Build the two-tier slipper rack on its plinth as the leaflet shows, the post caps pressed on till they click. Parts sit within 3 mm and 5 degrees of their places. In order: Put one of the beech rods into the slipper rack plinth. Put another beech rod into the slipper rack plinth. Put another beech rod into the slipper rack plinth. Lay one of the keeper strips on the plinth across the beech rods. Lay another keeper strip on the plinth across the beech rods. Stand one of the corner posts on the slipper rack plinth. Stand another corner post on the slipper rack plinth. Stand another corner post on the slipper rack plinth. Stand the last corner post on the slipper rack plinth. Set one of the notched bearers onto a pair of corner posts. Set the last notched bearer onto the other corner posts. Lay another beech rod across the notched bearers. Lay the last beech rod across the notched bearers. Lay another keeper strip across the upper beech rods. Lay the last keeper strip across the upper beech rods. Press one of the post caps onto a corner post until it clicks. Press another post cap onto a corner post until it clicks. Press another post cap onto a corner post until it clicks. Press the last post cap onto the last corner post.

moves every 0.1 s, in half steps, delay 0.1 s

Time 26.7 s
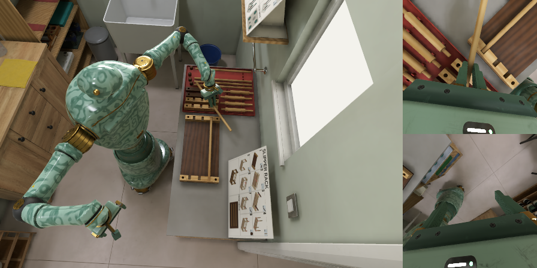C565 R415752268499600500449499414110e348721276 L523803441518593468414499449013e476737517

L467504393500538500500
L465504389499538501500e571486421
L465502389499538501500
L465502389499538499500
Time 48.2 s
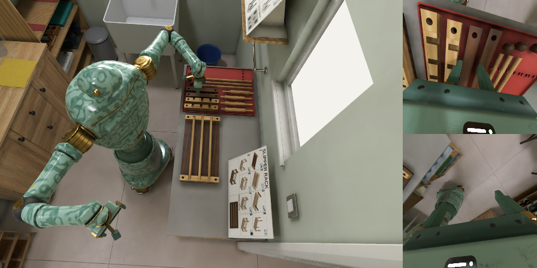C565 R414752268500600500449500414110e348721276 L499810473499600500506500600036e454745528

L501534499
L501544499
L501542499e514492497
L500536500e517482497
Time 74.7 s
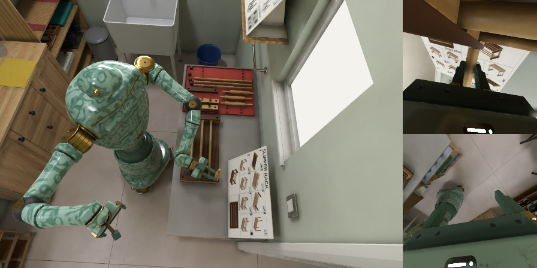C565 R414752268500600500449500414110e348721276 L528804328588523458543498590023e493756412

hold
hold
L500498500
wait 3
L482492510
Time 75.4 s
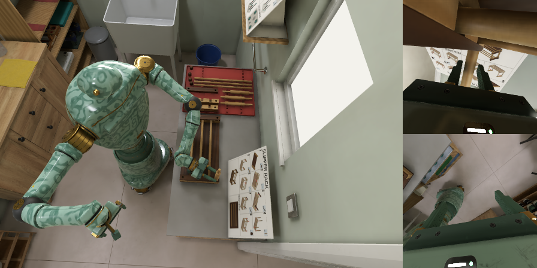C565 R414752268500600500449500414110e348721276 L528805328588523458543498590035e493756412

L464486518
L457478522e509496511
L459472522
L479474524501498501500
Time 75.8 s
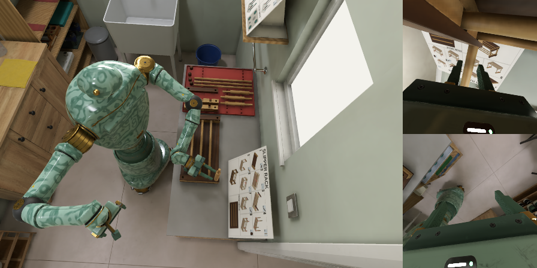C565 R414752268500600500449500414110e348721276 L523803330588523458544498590035e495756414

L502482532503496508500
L519490558507494518500
L530496584512492528500e542468574
L536498598513492532500e543460588
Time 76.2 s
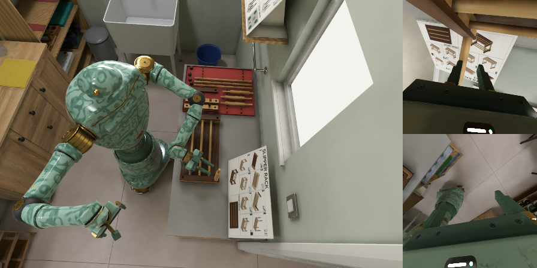C565 R414752268500600500449500414110e348721276 L520798339587530461542498591035e499753421

L537498603513490532500e536458593
L536498604513490535500e529458594
L534500603513490535500
L534500603513490535500
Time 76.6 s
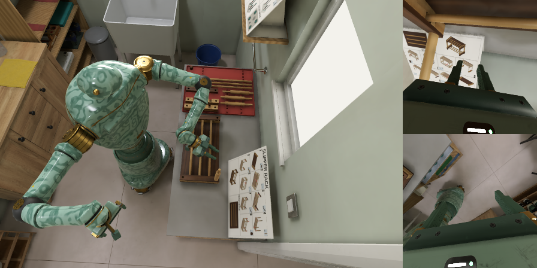C565 R415752268500600500449500414110e348721276 L527798358580551469537499593035e507745441

L535500605513490535500
L533502604513490535500
L533504604512490537500
L533506607511490535500
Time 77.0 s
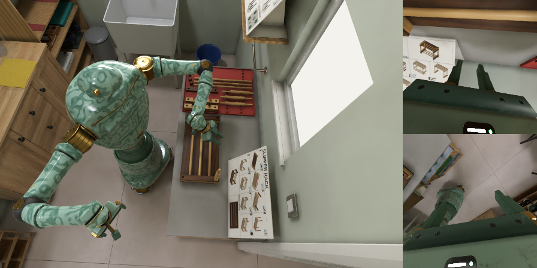C565 R414752268500600500449500414110e348721276 L534798382564574481529499596035e508738461

L532508605511492535500
L530508604509492537500
L530508601509490537500
L530510601508490535500
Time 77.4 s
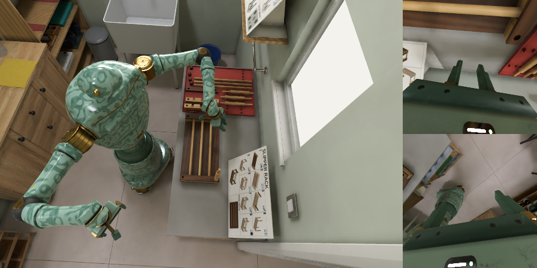C565 R414752268500600500449500414110e348721276 L541800404543590490523500597035e504736479

L529512603508490535500e482490541
L529514603506490537500e485494533
L527514601506492537500
L527516601506492537500
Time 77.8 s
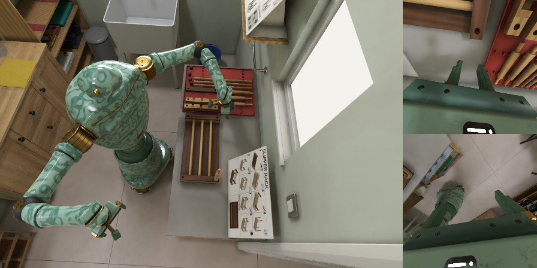C565 R414752268500600500449500414110e348721276 L547802426518598497516500599035e500734488

L527514598505490535500
L526514597505490535500
L523514592506492534500
L518516570505494527500
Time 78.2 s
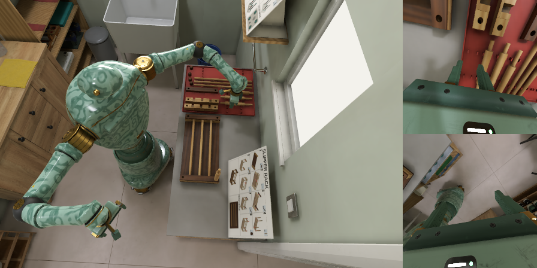C565 R415752268500600500449500414110e348721276 L552805445495600499510501599035e500736489

L512520548503496517500
L506520525503498508500
L502518510
L499512501
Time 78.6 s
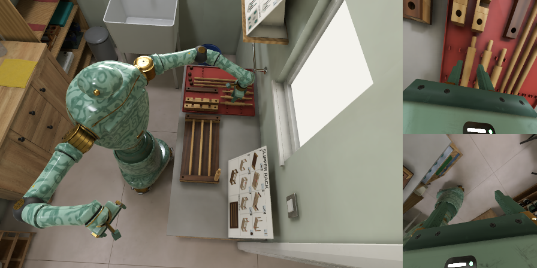C565 R415752268500600500449500414110e348721276 L556809458477597501506500600035e503740483

hold
hold
L500498500
hold
hold
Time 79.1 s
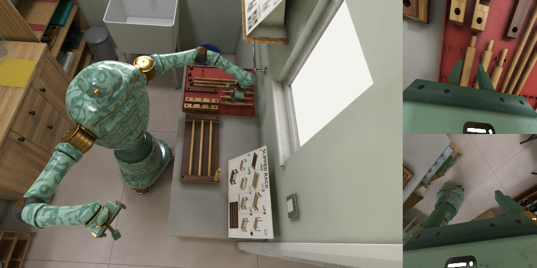C565 R415752268500600500449500414110e348721276 L555811459477597502506500600035e503740483

L500516500
L501536499
L501544499
L500542500e500514489
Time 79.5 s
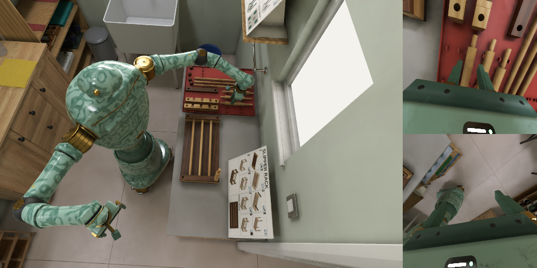C565 R414752268500600500449500414110e348721276 L556816458477597502506500600035e503742482

L497536500e501510490
L497528500
L500516500
hold
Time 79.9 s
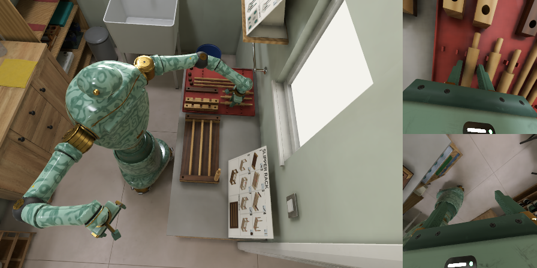C565 R414752268500600500449500414110e348721276 L555823458477597502506500600035e503745479

hold
L499498501499500499466
hold
hold
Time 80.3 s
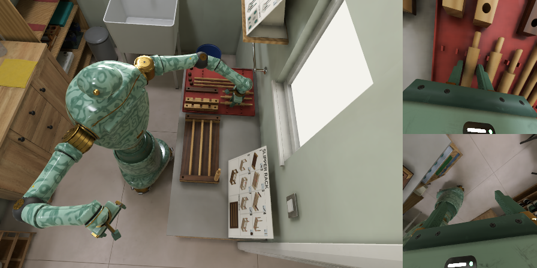C565 R414752268500600500449500414110e348721276 L556823458478597501506500600023e503746479

hold
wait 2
L500474500
L499446499
L493428490499502496500
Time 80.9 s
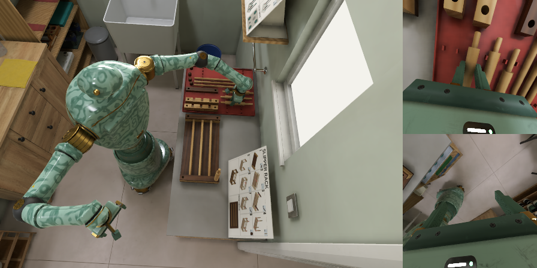C565 R415752268499600500449500414110e348721276 L556822458478597501506500600023e503745480

L485428478498506493500
L474442455498512484500
L463460434495518476500
L455468420494522472500
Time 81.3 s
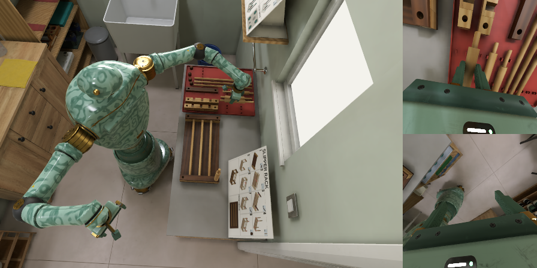C565 R415752268499600500449500414110e348721276 L552807451487599501513500599023e500738488

L453472416492522470500e486486526
L452474415492524470500e492486514
L453474416491524472500e496490507
L455476417491522475500
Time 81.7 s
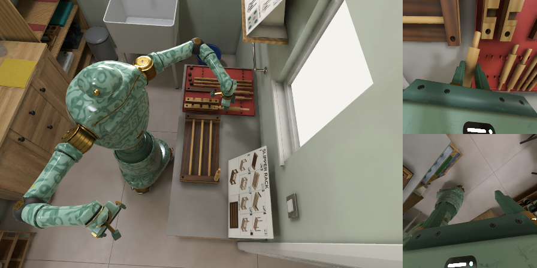C565 R415752268499600500449500414110e348721276 L542801433509600497530500596023e497735494

L458482426491518478500
L468486444493514482500
L477490458493512485500
L469490448490514485500
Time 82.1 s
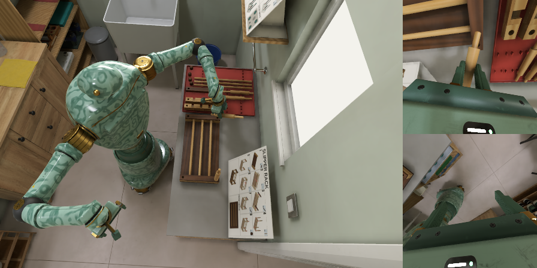C565 R415752268499600500449500414110e348721276 L534798419524597490541500591023e498734493

L458488429487520479500
L452488415484522476500
L449488409480522475500
L449488412480522475500e516508463
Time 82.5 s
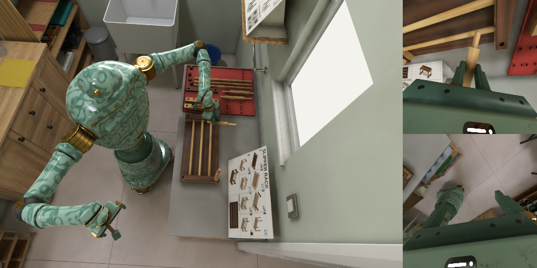C565 R414752268499600500449500414110e348721276 L527796406534591478552501585023e500735489

L447488410478524476500e518508456
L446488409478524476500
L445488411478524476500
L446486412478522476500
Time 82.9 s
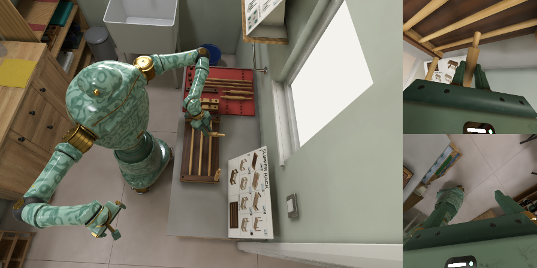C565 R414752268499600500449499414110e348721276 L515793384545578457568502574023e504738479

L445486411478522476500
L445488411477524478500
L443490409474524481500
L442492411473522482500
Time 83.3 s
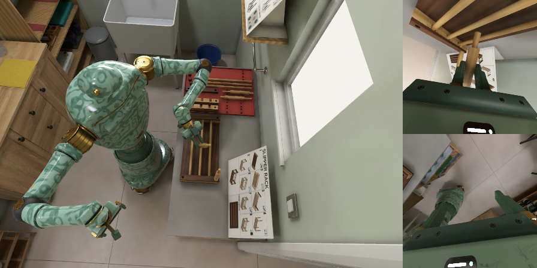C565 R414752268499600500449499414110e348721276 L503791365548562437579500561023e507744466

L443492412473522485500
L442492411473524485500
L442492413471524484500
L443494418473522485500
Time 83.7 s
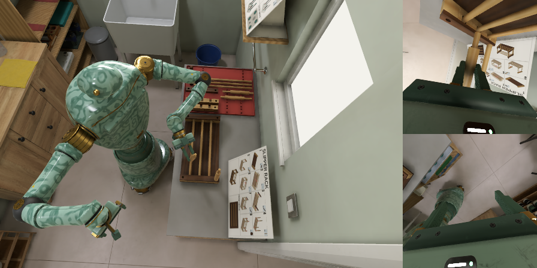C565 R414752268499600500449499414110e348721276 L491789345541542419589501546023e506754452

L448498425474520486500
L462516444483516489500
L477532464489510492500e484528473
L488534483493506496500
